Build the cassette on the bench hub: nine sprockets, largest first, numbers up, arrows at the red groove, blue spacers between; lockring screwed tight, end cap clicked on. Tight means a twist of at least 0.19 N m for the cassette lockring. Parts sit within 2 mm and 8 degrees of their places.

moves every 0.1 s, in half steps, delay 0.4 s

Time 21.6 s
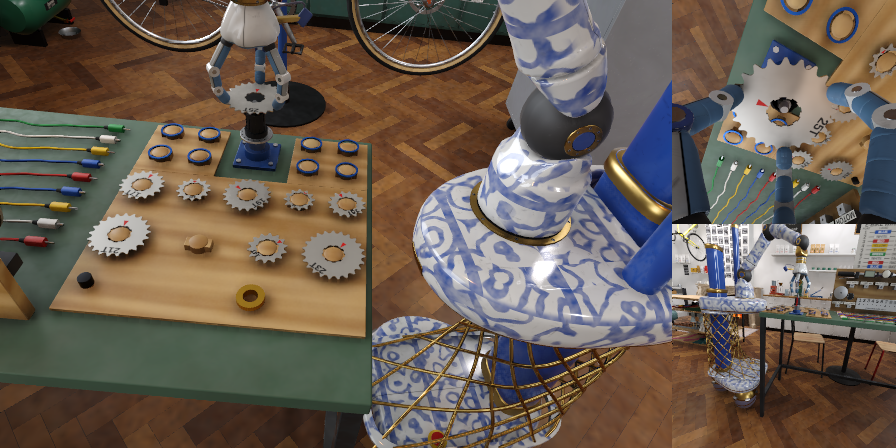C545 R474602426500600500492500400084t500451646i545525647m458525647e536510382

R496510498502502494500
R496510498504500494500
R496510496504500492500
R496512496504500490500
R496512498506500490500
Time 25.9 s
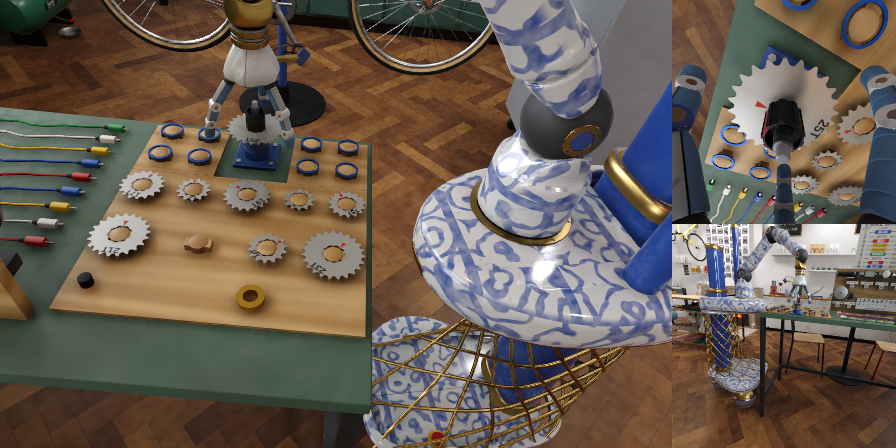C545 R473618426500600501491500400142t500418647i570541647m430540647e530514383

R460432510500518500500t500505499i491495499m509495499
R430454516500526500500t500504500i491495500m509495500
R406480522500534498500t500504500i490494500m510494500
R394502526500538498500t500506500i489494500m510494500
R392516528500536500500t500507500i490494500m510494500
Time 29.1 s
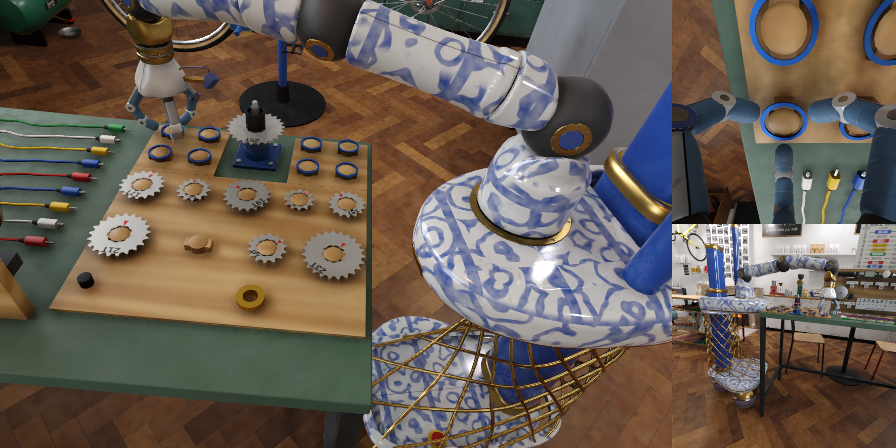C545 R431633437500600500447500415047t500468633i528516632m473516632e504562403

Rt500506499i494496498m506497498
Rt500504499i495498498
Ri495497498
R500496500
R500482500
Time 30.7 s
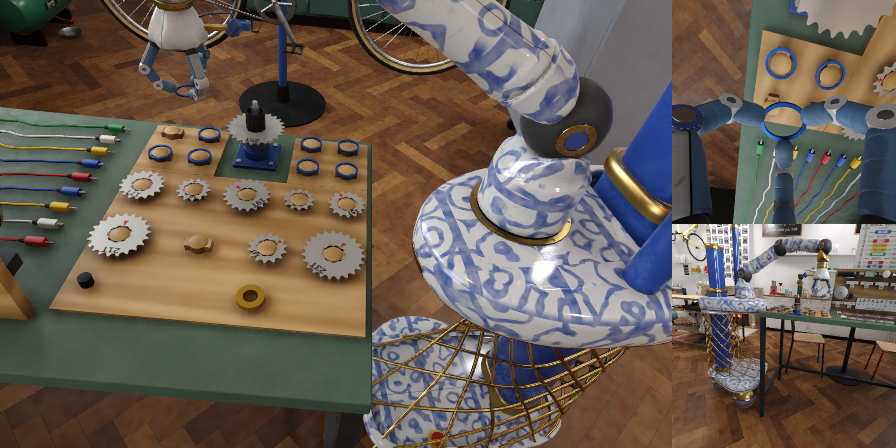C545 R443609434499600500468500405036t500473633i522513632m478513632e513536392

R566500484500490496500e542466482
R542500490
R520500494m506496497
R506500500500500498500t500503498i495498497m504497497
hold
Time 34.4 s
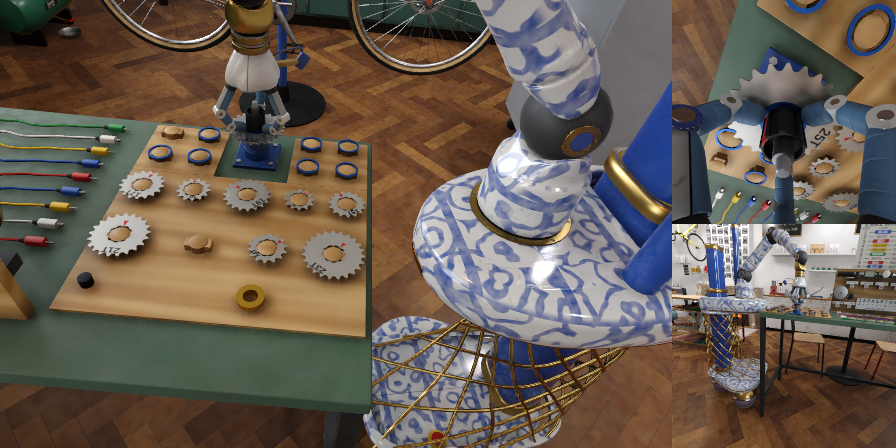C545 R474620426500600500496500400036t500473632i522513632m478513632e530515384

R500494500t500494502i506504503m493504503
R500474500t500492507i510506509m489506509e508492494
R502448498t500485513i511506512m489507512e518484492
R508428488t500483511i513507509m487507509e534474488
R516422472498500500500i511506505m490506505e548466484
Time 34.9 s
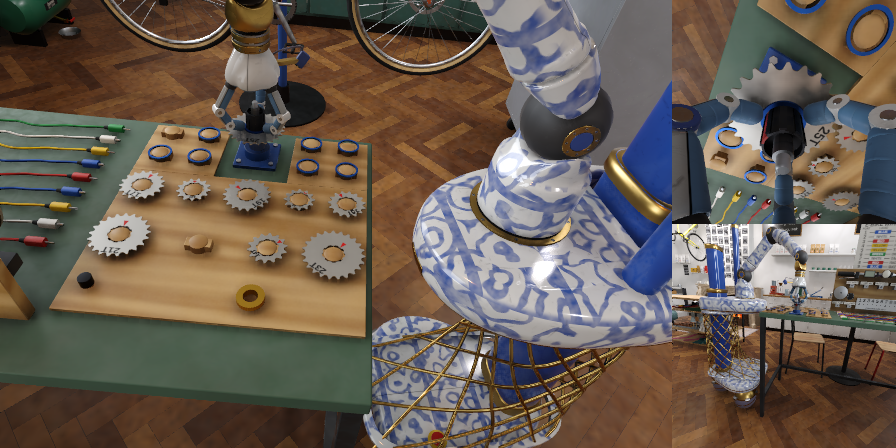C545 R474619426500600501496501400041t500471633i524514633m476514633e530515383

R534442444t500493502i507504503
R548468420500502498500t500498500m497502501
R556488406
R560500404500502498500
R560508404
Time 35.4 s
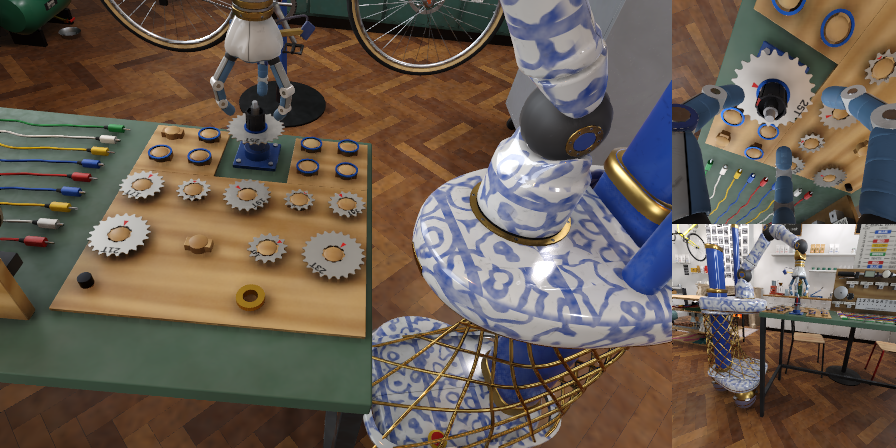C545 R476604422499600500496500400081t500451647i542524646m458524646e537510381

R560510402498502498500
R560512402498504498500
R558516404
R558524406
R556530408
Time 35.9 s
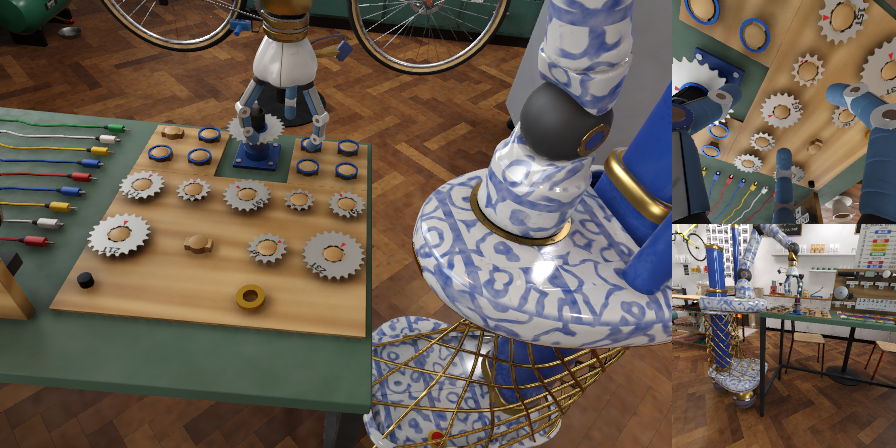C545 R491603397499600501494501400085t500450647i544525647m457525646e557500376

R552542416
R546552428
R530552452
R514542476
R504524492
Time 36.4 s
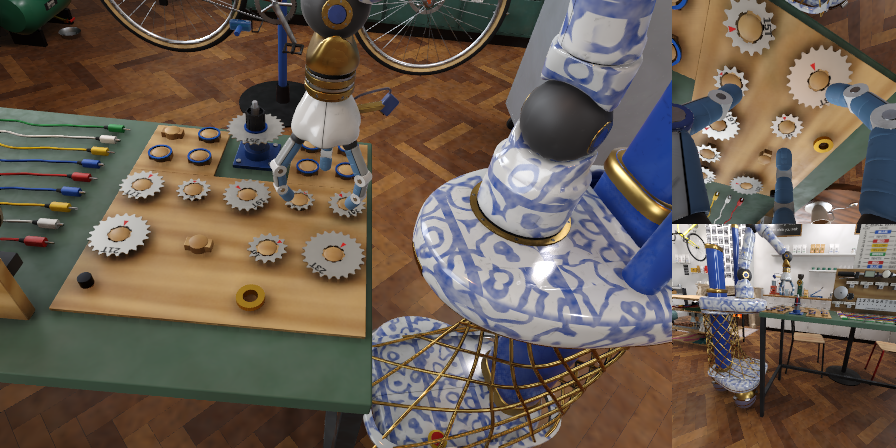C545 R506609372500600500492500400085t500450647i544525647m457525646e570496377

R502508500500502500500
hold
hold
R498506498500520500500
R496514498500542500500e490504480
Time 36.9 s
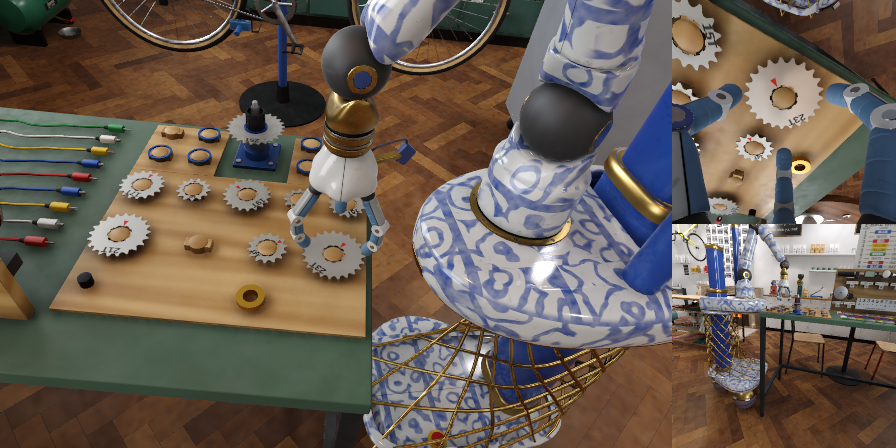C545 R511619363500600500492500400085t500450647i544525647m457525646e567497372

R496516498500554500500e488506476
R496516498500560500500e488506478
R498516500498558500500e488506482
R498518500500550500500
R498522500500530500500
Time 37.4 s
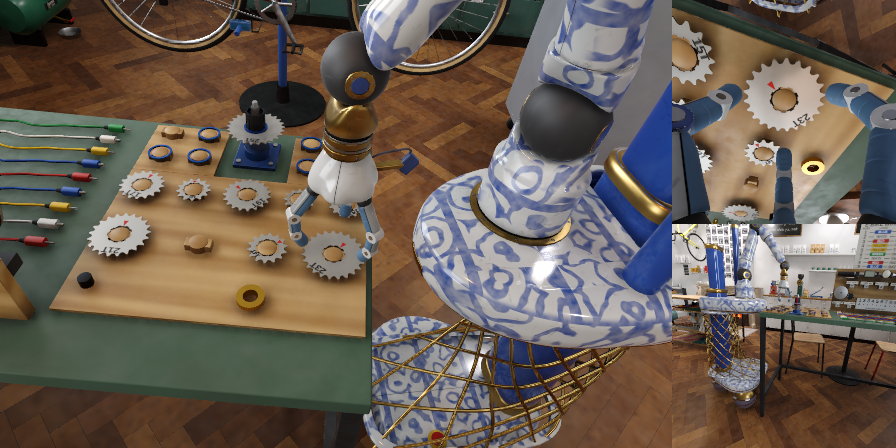C545 R511621363500600500477500403085t500450647i544525647m457525646e566498370

R500528500
R500524500
R500514500
R500506500
hold
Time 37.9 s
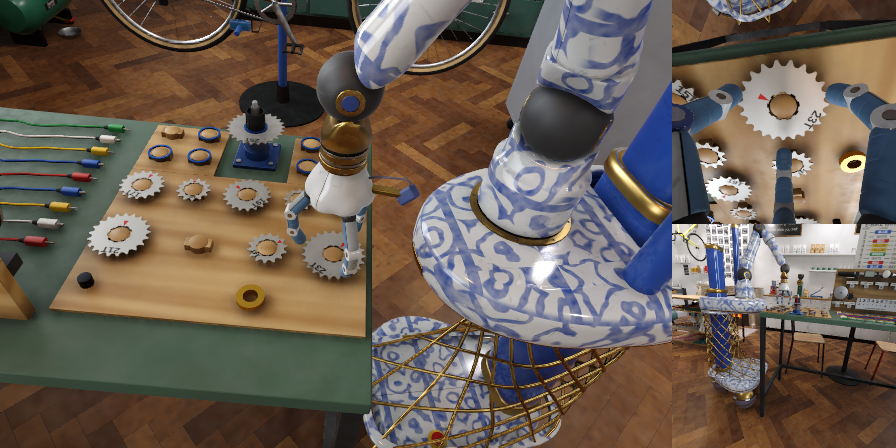C545 R510626363500600500436500423085t500450647i544525647m457525646e562500364

hold
Rt500505500i496498500m505497501
hold
Rt500505500m504497500
Rt500505499i496498500m504498500
Rt500505498i496498500m504498499
Rt500501500i496498499m504498498
Rt500502500i499499500m502499499
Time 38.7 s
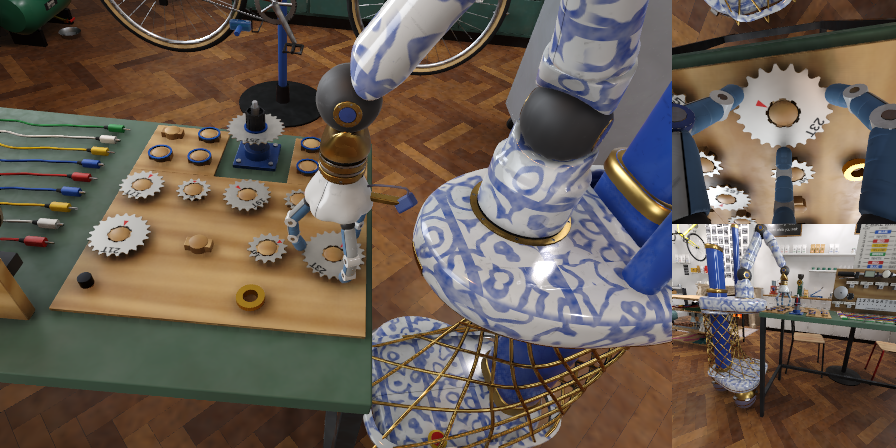C545 R510629363500600500436500423083t500451647i543525647m457525647e559501363

Rt500506500i495497499m505497500
Rt500510499i490494499m509495500
Rt500512498i487492498m512493499
R500492500
R500474500
R496448504m512492498
R492424512500496500500
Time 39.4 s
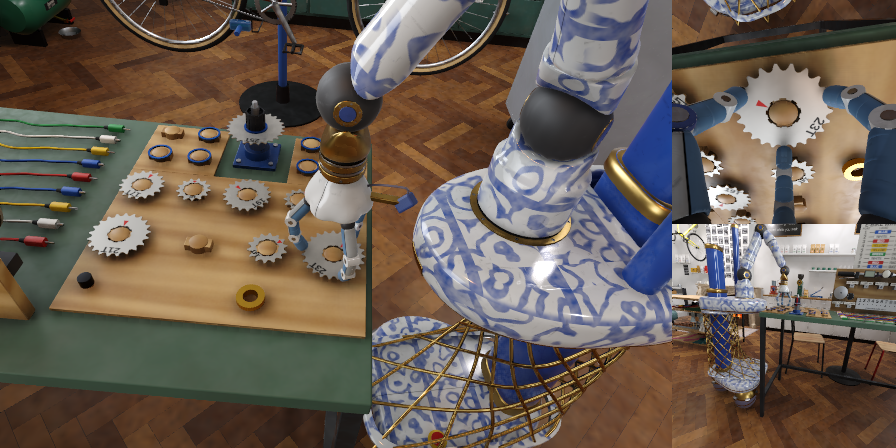C545 R510629363500600500436500423077t500455646i541524647m460523646e559501363

R482416532500488500500
R468424556500482500500
R456440574502476500500
R450456584502470500500
R446470590502468500500
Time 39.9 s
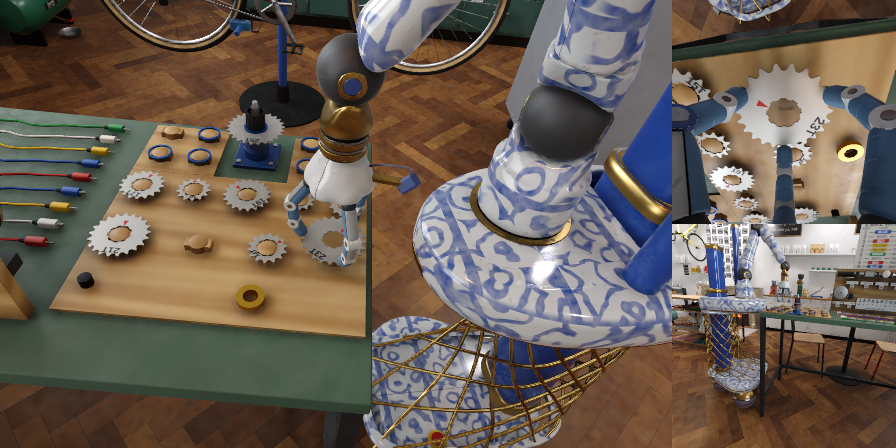C545 R509619364500600500437500422077t500455646i541524647m460524647e566498369

R444480594502468500500
R444486594500468500500
R444490594500468500500
R444492594502470502500e432524500
R444496594502472502500e430528508
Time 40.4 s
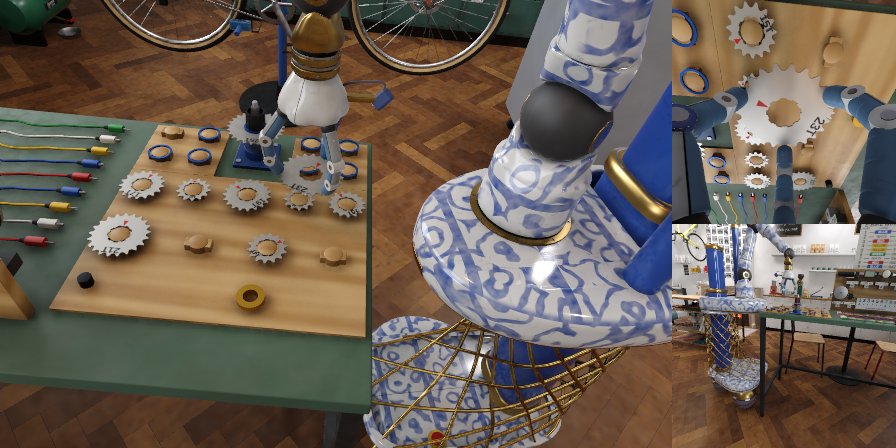C545 R498604383500600500457499410077t500455646i541524647m460524647e566497375

R446498592502478502500e430532518
R448500590502484502500
R456500578500490502500
R466500558
R480500534
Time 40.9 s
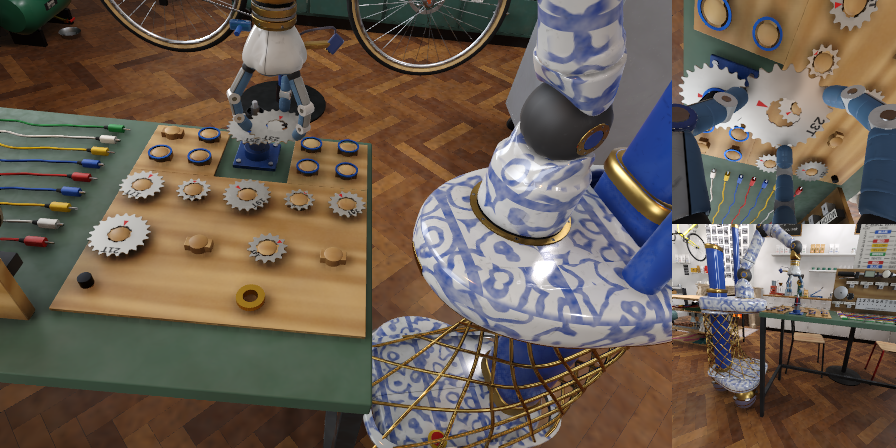C545 R484601408500600499484499401077t500455646i541524647m460524647e549503375

R492500514
hold
hold
hold
R500502498502500500500
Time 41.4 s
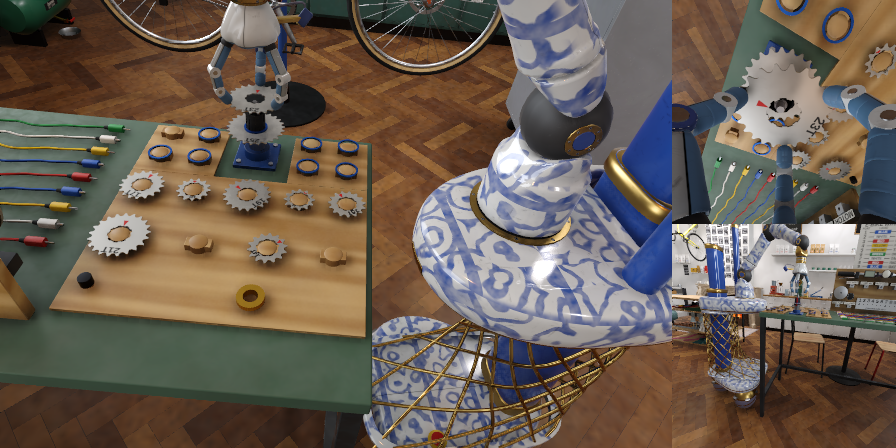C545 R474602426500600499492499400077t500455646i541524647m460524647e536510382

R498506498502500496500
R498510498502500494500
R496510500502500494500
R498510498502500494500
R498510498504500492500
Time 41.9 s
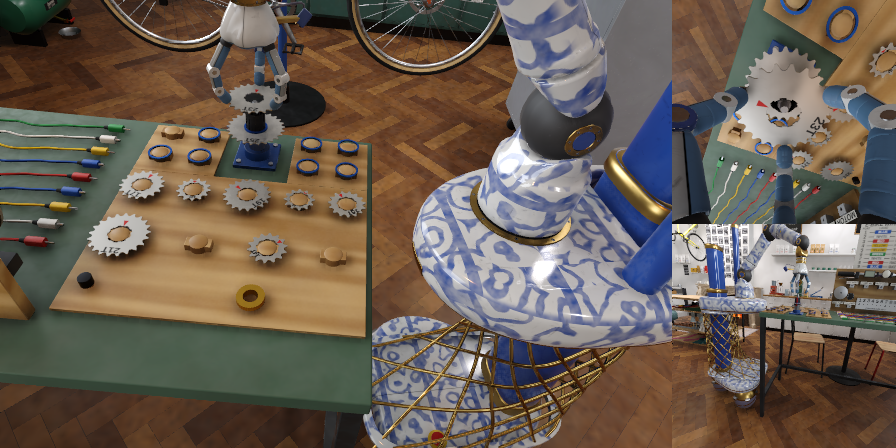C545 R474602426500600500492500400077t500455646i541524647m460524647e536510382

R496512498504500490500
R494512498504500492500
R496510498504500492500
R500510498504500492500
R500510500
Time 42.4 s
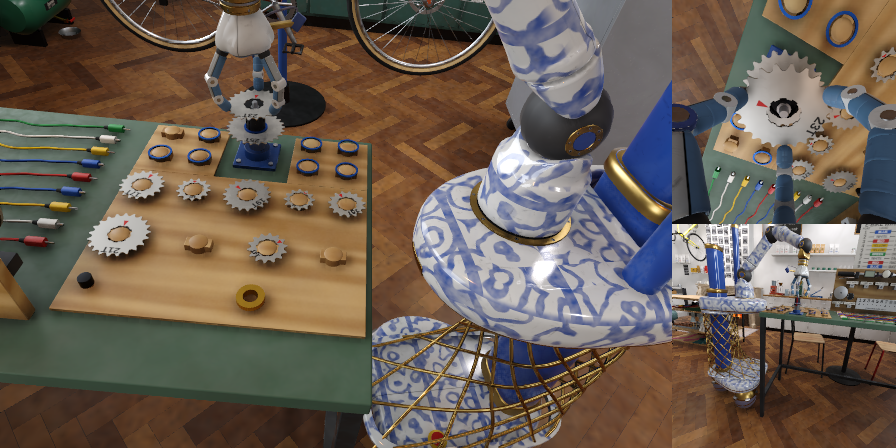C545 R473605426507600503492503400077t500455646i541524647m460524647e532513381

R504506502
R508502504
R508500504496500508500
R506502504492500516500
R504502502492500518500
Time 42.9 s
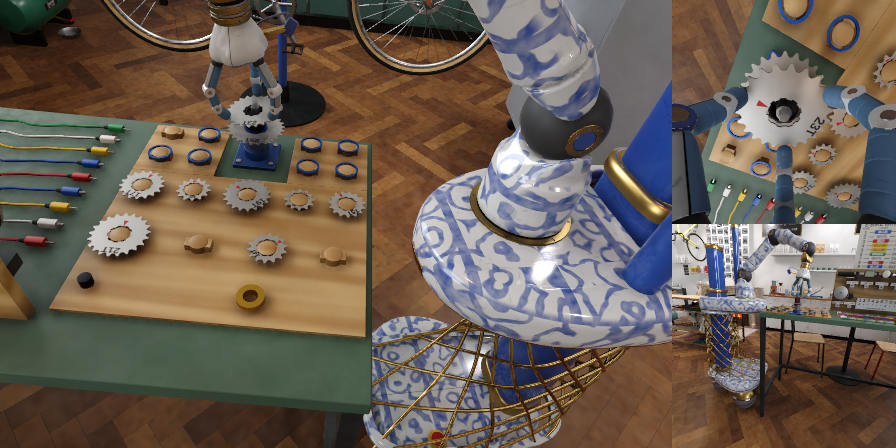C545 R472608426513599505492506401077t500455646i541524647m460524647e528517380

R502504502494500516500
R500506500496500510500
R500510500
R500512500
R500512500
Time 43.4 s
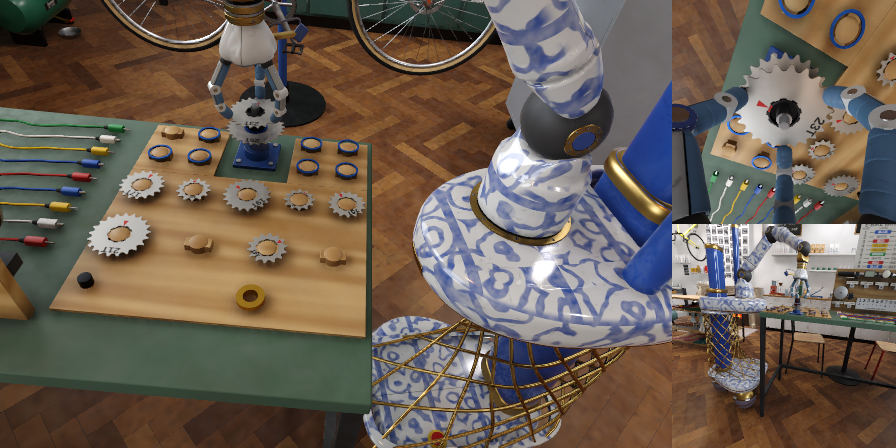C545 R474609426503600501492501400077t500455646i541524647m460524647e532513382

R500510500
R500510500e492508494
R500510500
R500512500
R500510500
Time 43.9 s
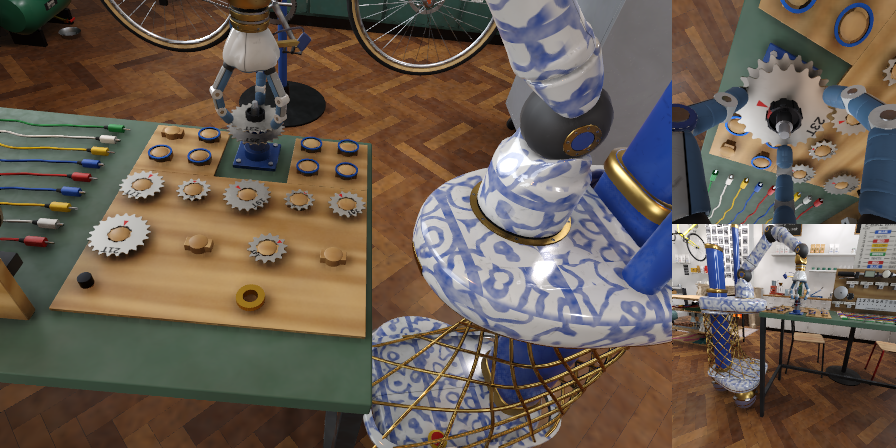C545 R474612426500600499492499400077t500455646i541524647m460524647e532513383

R500510500
R500510500
R500508500
hold
hold
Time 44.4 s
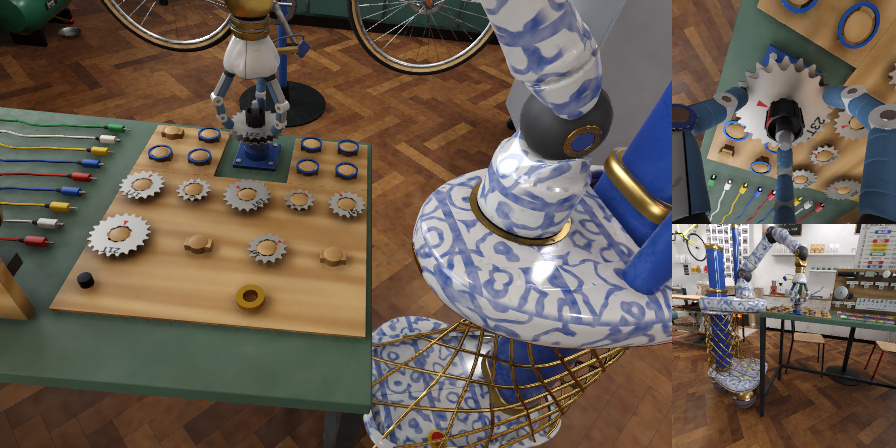C545 R474615426500600499492499400077t500455646i541524647m460524647e531514382

R500500500m511491498
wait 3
Rt500508499i491495499m507494499
Rt500502500i498499500m502499500
R498502498t500499500i501500500m499500500
Rt500498500i502501500m498501500
Rt500497500i502502500
Rt500497500i503502500m497502500
Rt500491500i507505500m493504500
Rt500489500i509506500m492504500
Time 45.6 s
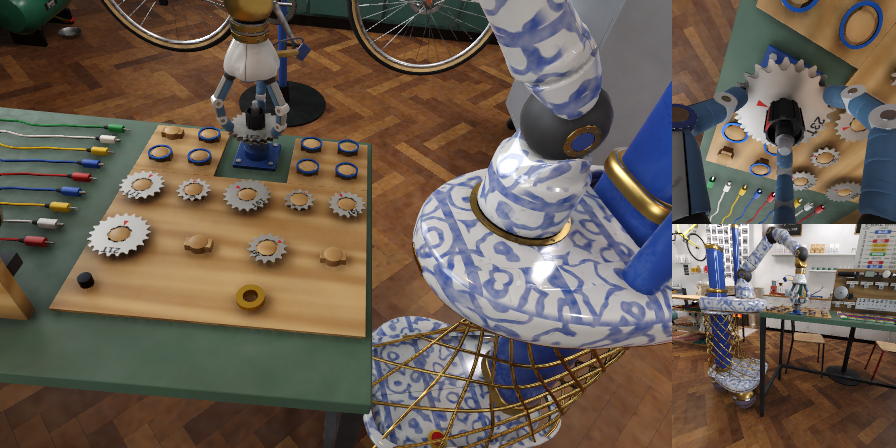C545 R474616426500600499492499400077t500455646i542524647m460524647e530515383

Rt500490500i508505500m495502500
Ri502501500
R500492500t500501500i497498500
R500470500t500503500
R494450500500502500500
R476438496500510500500
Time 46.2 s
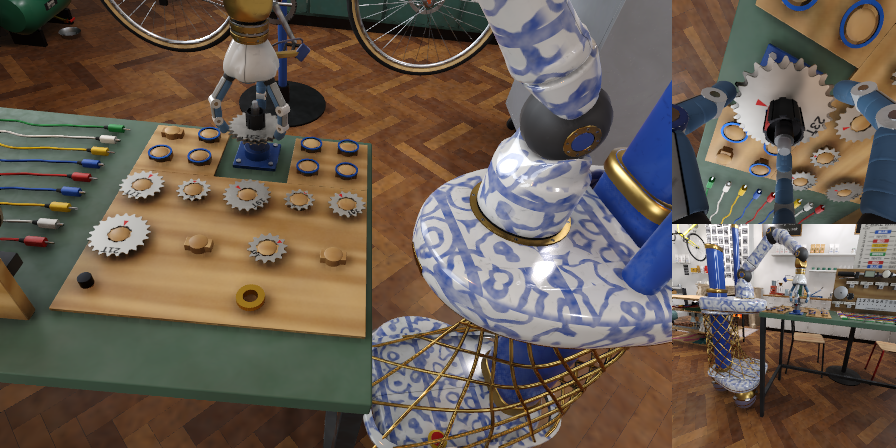C545 R473616426500600499492499400096t500444646i549529647m453528647e530515382

R450440492500520500500
R420462486500528498500
R402488482500534498500
R394508482500538500500e426576502
R396520482500538502500e428584508
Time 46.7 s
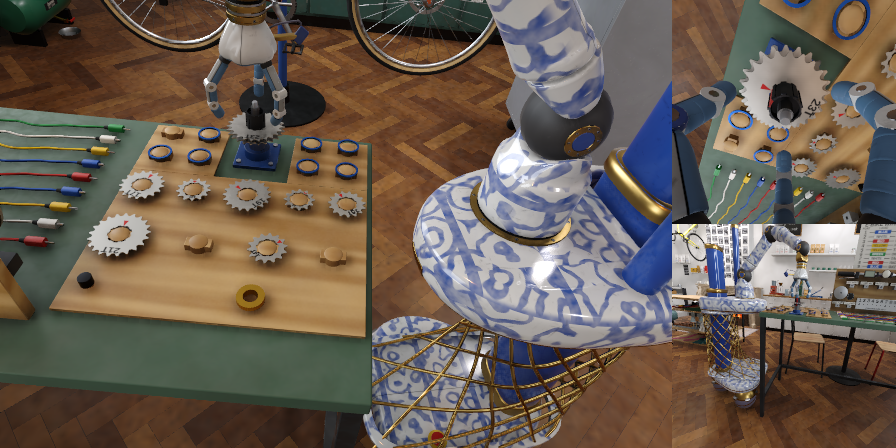C545 R471607426499600500489500401095t500444646i548528647m452528647e533513382

R398536482500534502500e432594518
R408552484500530502500
R428570488498518502500
R450576492498508502500
R472566496
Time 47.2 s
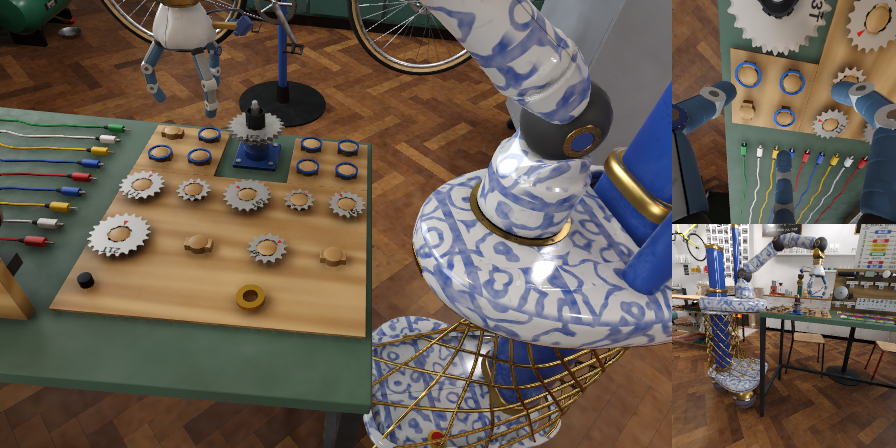C545 R447603421501600500460501408095t500444646i548528647m452528647e517529382

R488548498
R498522500
R500506502
R500500500500500502500
hold
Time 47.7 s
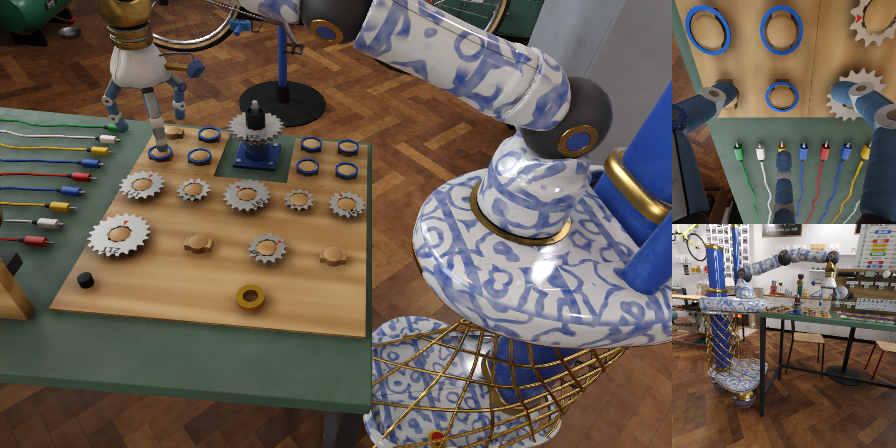C545 R430620418501600500447501415095t500444646i548528647m452528647e505551389

hold
R500508502t500502500i497498500m503498500
R500516502t500508500i492495500m508496500
R500520502t500510500i490494498m510494499
R500520502t500510499i490494495m510494496
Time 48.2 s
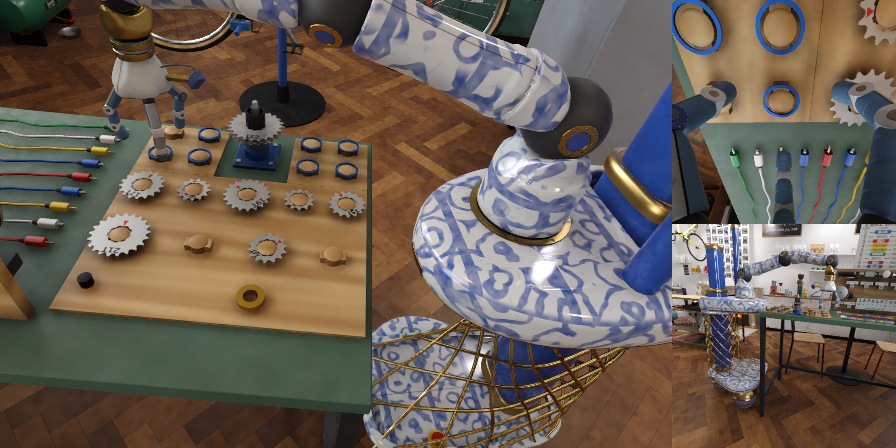C545 R430623418500600500447500415095t500444646i548528647m452528647e505551388

R500520502t500511493i490494490m510494490
R500520502t500511489i490494488m511494487
R500520502t500510488i496498494m504498494
R500520500t500503496i497498496m503498495
R500518500
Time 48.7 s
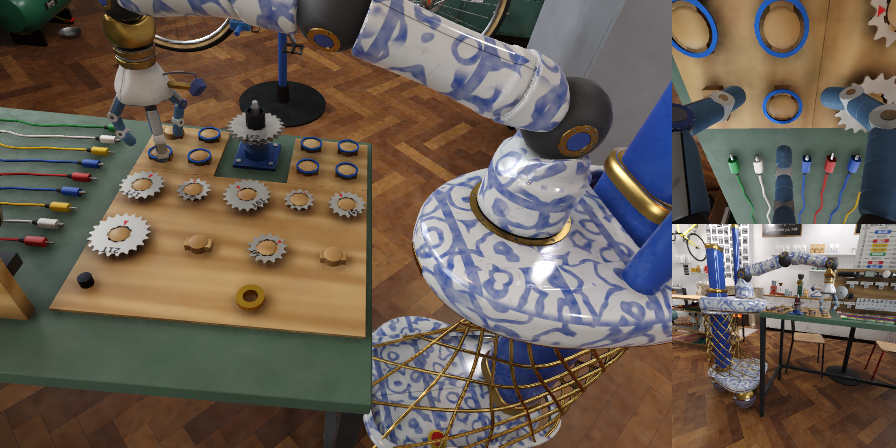C545 R430627419500600500447500415073t500454646i538522645m462522645e505552388

R500514500t500499501
Rt500502497
Rt500502500i497499499m502499499
Rt500503500i494497497m505497498
Rt500501499i500500499m500501500
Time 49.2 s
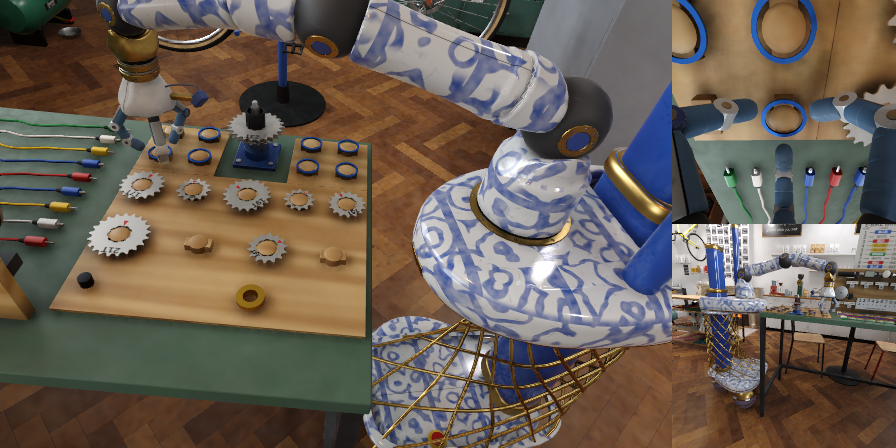C545 R430632419500600500447500415050t500466636i528516634m472516633e504554389

Rt500502498i499499501m501500501
Rt500507498i497498501m503498501
R500500500t500510499
Rt500506500i496497500m504497500
Rt500499500i499500500m501500500
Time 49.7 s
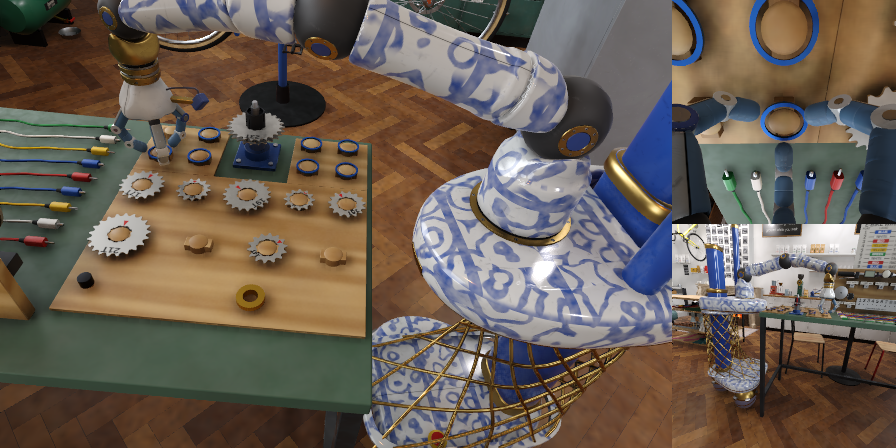C545 R430633419500600500447500415044t500469634i525515632m475515632e504555389

Rt500500498i496498498m504498498
R500500500t500502498i495497497m505497497
R500484500
R502464500
R506438500500494500500
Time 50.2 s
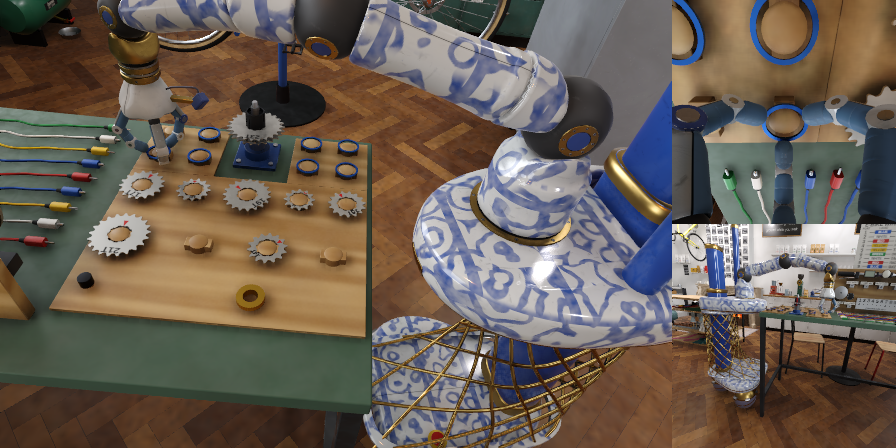C545 R430632419500600500447500415036t500475633i523513633m477513633e504555389

R512418502500486500500
R534414506500478500500e526436484
R558422510500470500500t500504498i494497497m506497497
R578438512500464500500i493497497
R592454514502462498500i492496496m507496496
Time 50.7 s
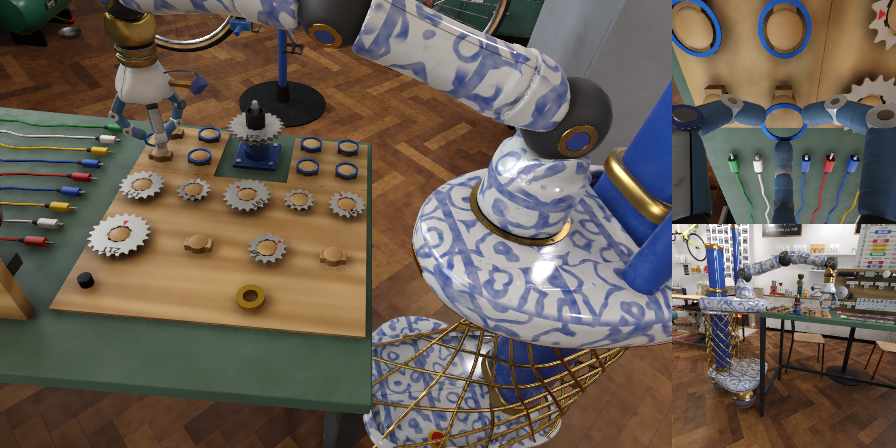C545 R431623419500600500450500414036t500474632i523513632m477513632e505551389

R598472514502464498500
R600482516500466498500t500505498
R600490516500470498500e560438492
R594496516502478496500
R572500510502488496500
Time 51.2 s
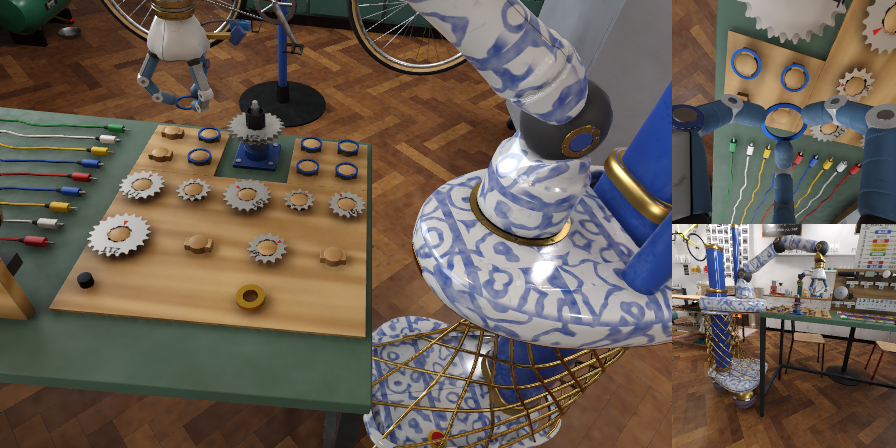C545 R449607422499600500476500403036t500474632i523513632m477513632e517529383

R550502510500496498500
R526502504
hold
R500500500
hold
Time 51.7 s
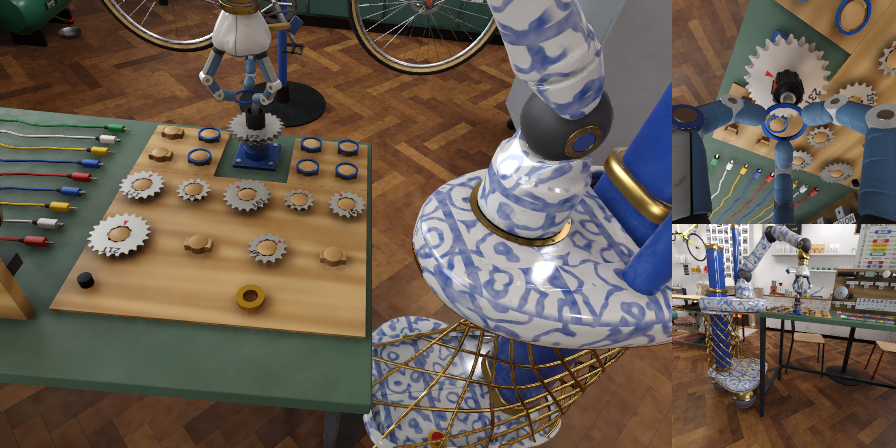C545 R471605426499600500496500400036t500474632i523513632m477513632e533513382

hold
hold
R500508500502500494500
R500518500506500490500
R496524498510500484500
R496524496510500480500
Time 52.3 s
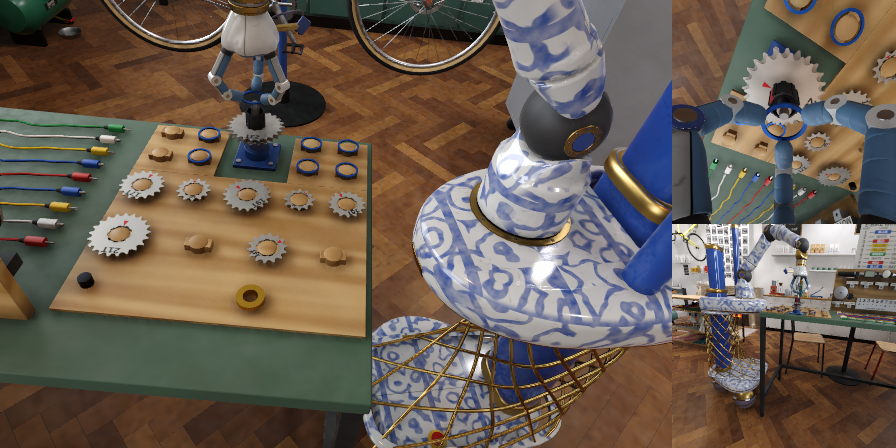C545 R474605426500600500496500400036t500474632i523513632m477513632e535511382

R496520498510500482500
R498514500508500486500
R500508500
R502504502
R504500502
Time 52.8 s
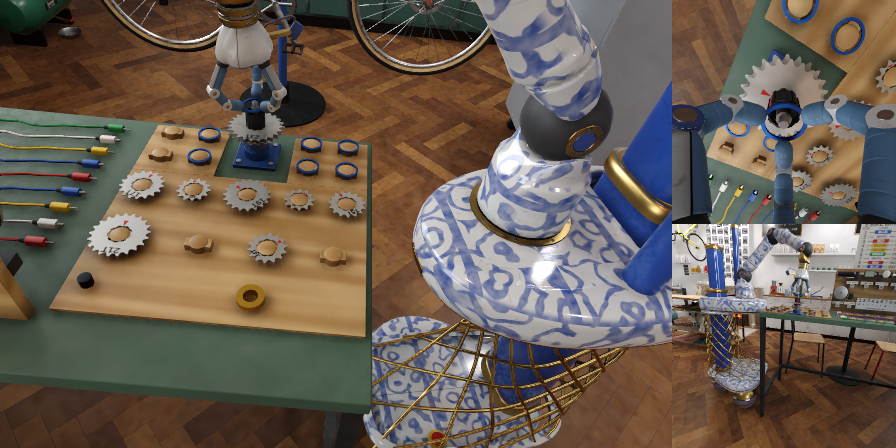C545 R473609426511599505496506400036t500474632i523513632m477513632e529516380

R506500502500500502500
R504500502494500510500
R504500502490500520500t500505497i492497496m506496497
R502502502488500524500i493497496
R502506500490500520500
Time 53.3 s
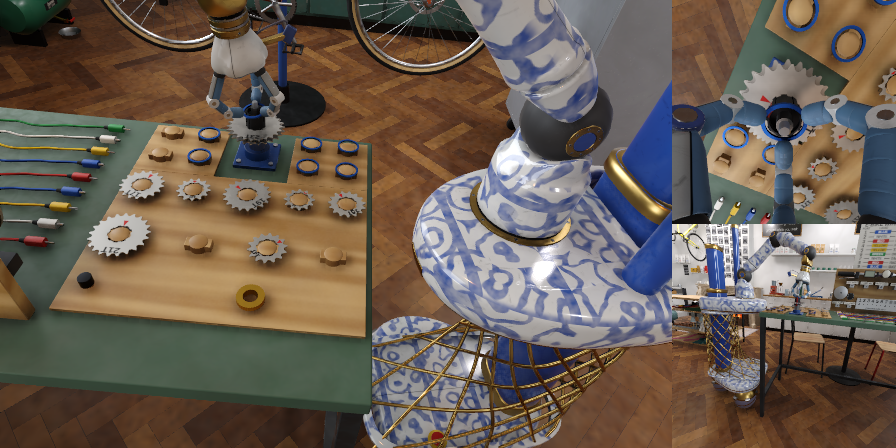C545 R474612426517598509497510401036t500474632i523513632m477513632e526519378

R500512500494500512500i493496496
R500518500t500503498i495498498m504497498
R500522500
R500522500
R500518500e488508496
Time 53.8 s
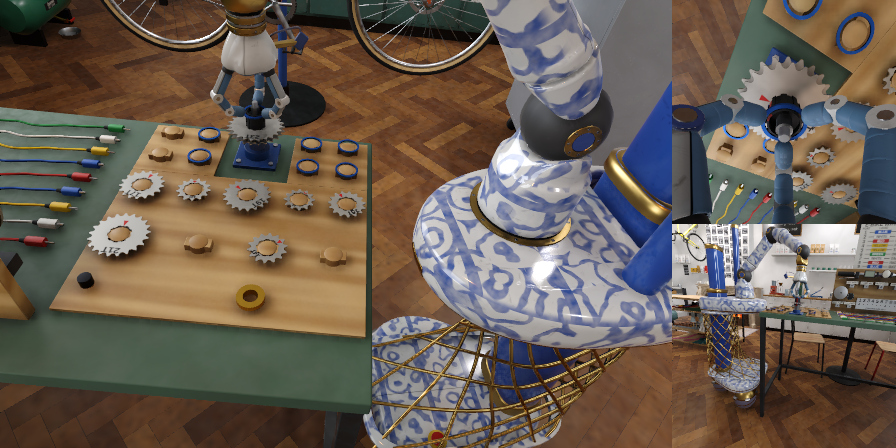C545 R474613426502600502496502400036t500474632i522513632m477513632e531514382

R498514500
R498508500
hold
Rt500504498i494497497m505496497
Ri493497497
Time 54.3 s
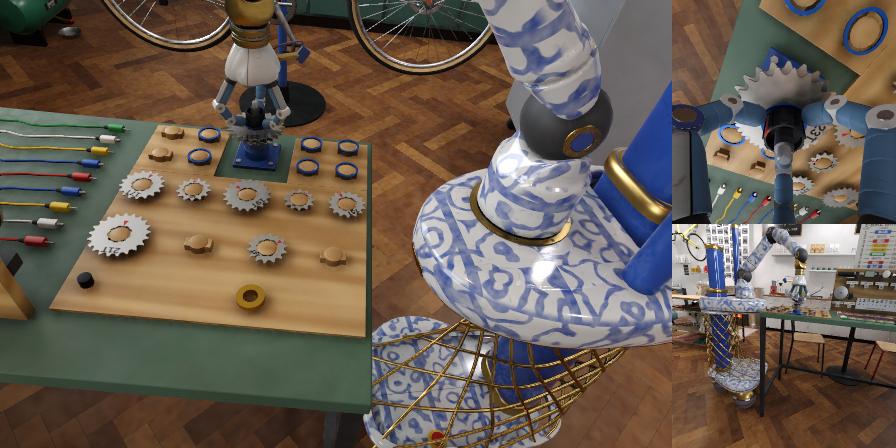C545 R474618426500600500496500400036t500474632i522513632m477513633e530515383

Ri495497498m504497498
Rt500501499i498499499m502499499
R500498500t500499500i501500500m499500500
R500496500t500498500i501501500m498501500
R500492500498500500500t500498500i502502500
R500480500t500495500i504503500m496503500
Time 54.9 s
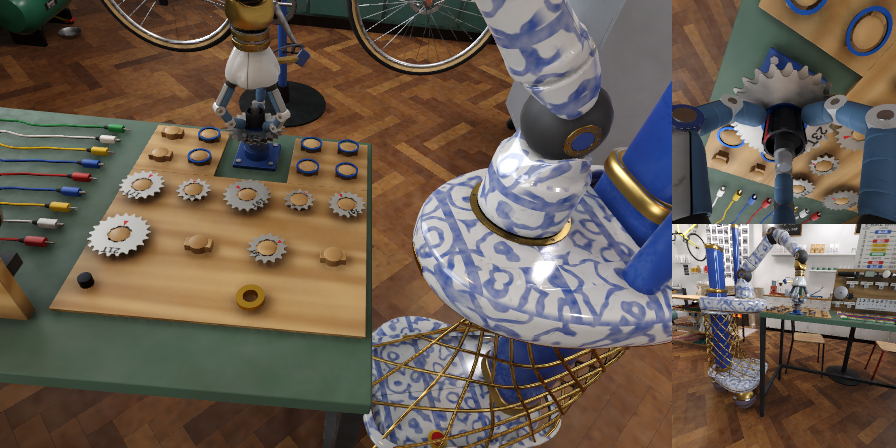C545 R474619426500600501496501400036t500474632i522513633m477513632e529515382

R500468500500500500500
R500474500t500497501
hold
hold
hold
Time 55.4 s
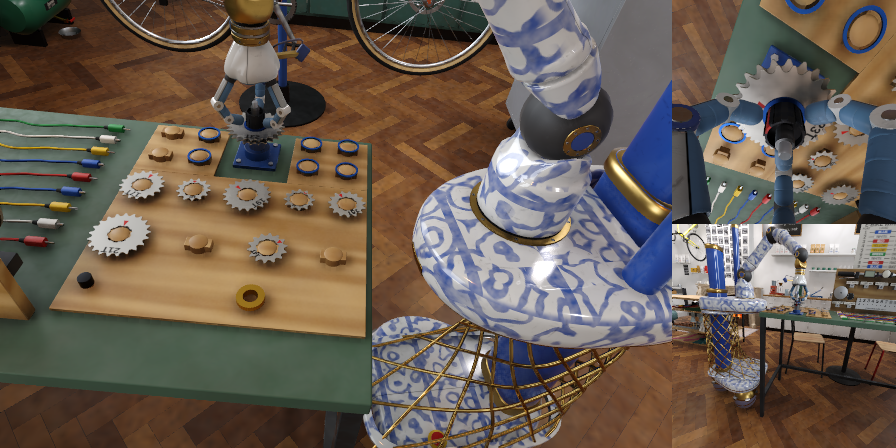C545 R474616426500600500496500400043t500470632i525515633m474515633e530515383

Ri501500500
Rt500494505i506503505m495503505
Rt500480513i519511513m481511513
Rt500462514i529517514m471517514
Rt500460508i533519509m467519509
Rt500472500i522513502
Rt500486498i515509499m485509499
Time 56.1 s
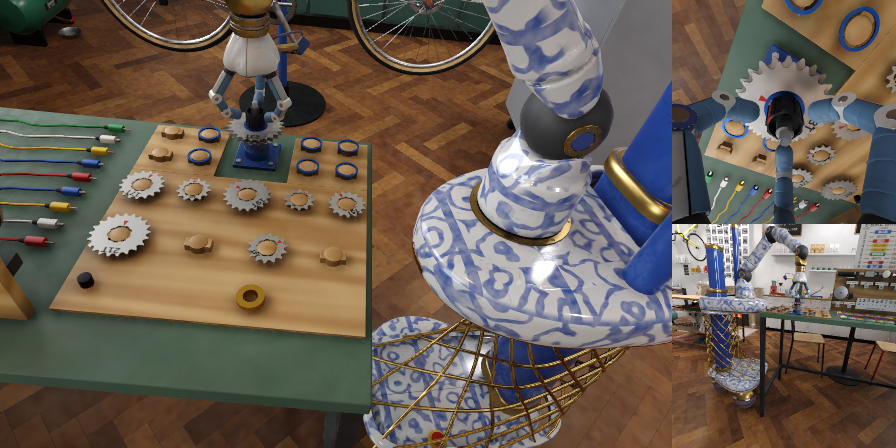C545 R474613426500600500496500400050t500467634i529516634m472516634e531514382

hold
hold
R500476498t500506500i498499499m502499499
R496452492t500514500i492496500m507496500
R480444472t500513500i490494500m509494500
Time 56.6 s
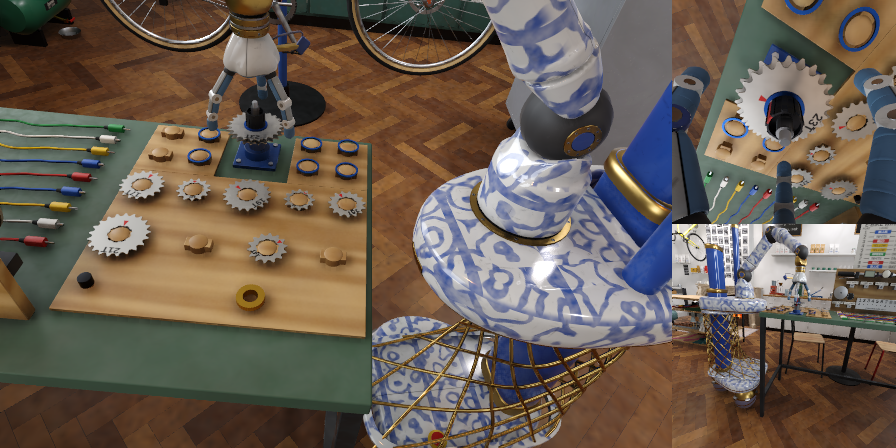C545 R474613426500600500496500400141t500420647i567539648m433539648e531514382

R462450450500502500500t500509500i491495500m509494500
R448468430500504500500t500505499i491495499m509495499
R440488420500508500500t500504499i491495499m509495499e476522464
R436500414498508500500t500504500i491495500m509495500e468530462
R434506412498508500500t500506500i490494500m510494500
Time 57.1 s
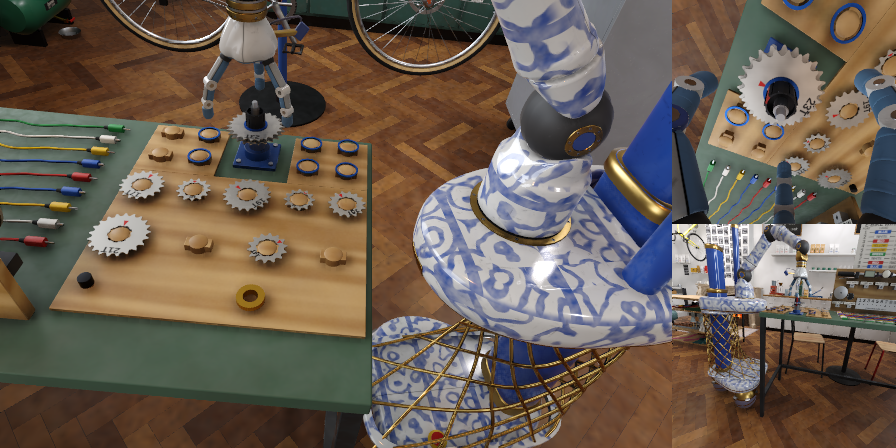C545 R472606424500600500496500400129t500430647i564537647m436537647e534512381

R436508416500508500500t500507500i490494500m511494500
R438512416500508500500t500508500i491494500m509495500
R438516414498508500500t500508500i496497500m504497500
R436518414498508502500t500508500i497498500m503498500
R436524416498506502500t500503500i499500500m501500500
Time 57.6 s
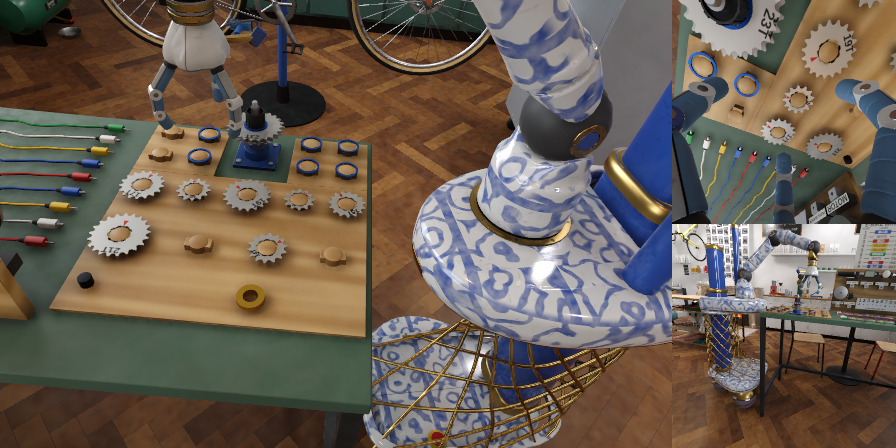C545 R456602403500600500490500401101t500438646i550529647m450529647e528517372

R440530420500504502500i493496499m507496499
R444542428t500502500i499500500m501500500
R452552436498502502500t500503500i498499500m502499500
R468552460t500504500i502501500m498501500
R484542482
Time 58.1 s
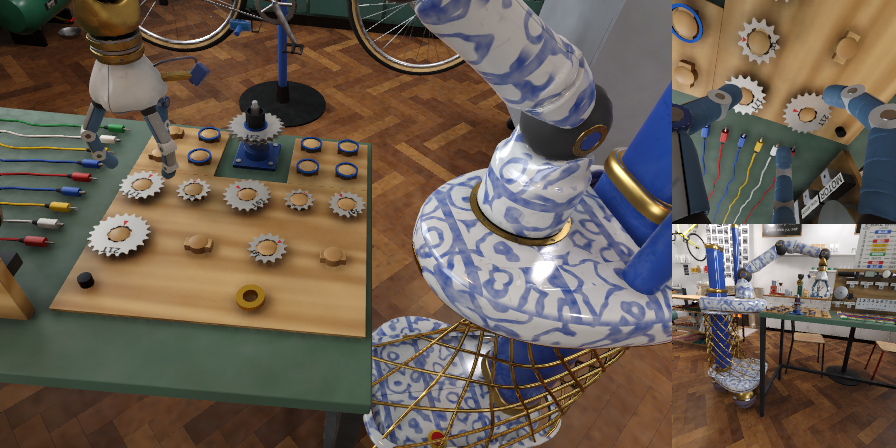C545 R439606380501600500483500402081t500450646i541524647m459524647e518530366

R496522496
R498506500
hold
hold
R502514502
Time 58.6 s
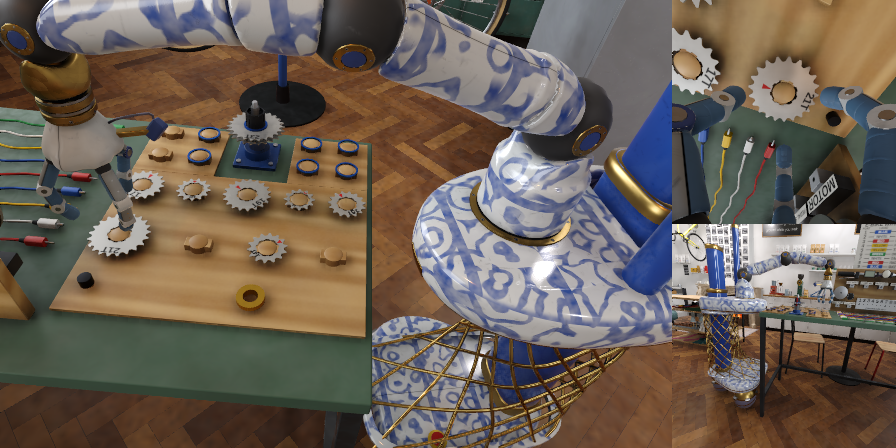C545 R429618367501600500481500402076t500453646i539523646m461523646e509546363

R504530502
R502540502500498500500e498514488
R502542502e496516488
R500532500e496512494
R500518500
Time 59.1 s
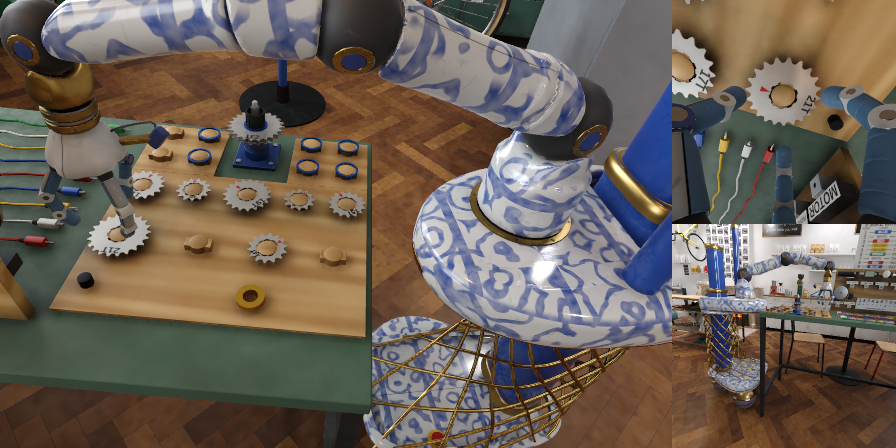C545 R429620367500600500481500402076t500454646i540523646m460523646e509546363

hold
hold
hold
R500502500t500503500i498499500m502499500
Rt500505500i496498500m504497500
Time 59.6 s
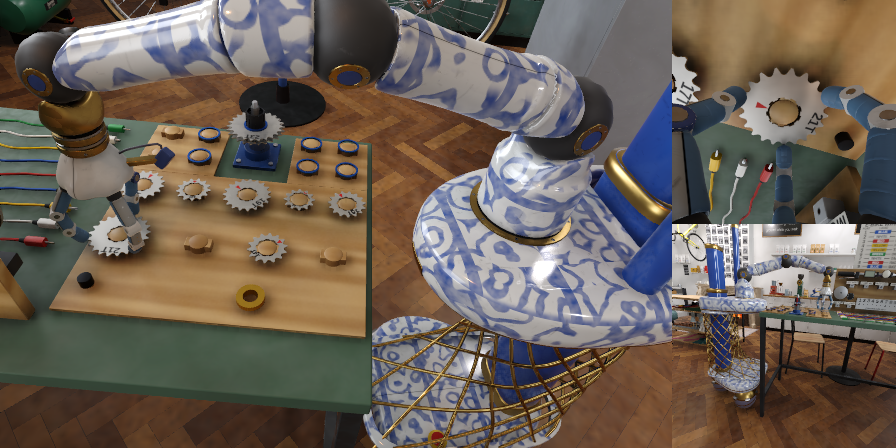C545 R429629367500600500482500402076t500454646i540523646m460523646e508549361

hold
Rt500505500m504498500
Rt500505500i500500501m504498500
Rm504498500
Rt500502500i497498500m503498500
Rt500505499i492495499m507495499
Rt500509498i488493497m512493497
Ri487493497
R500500500
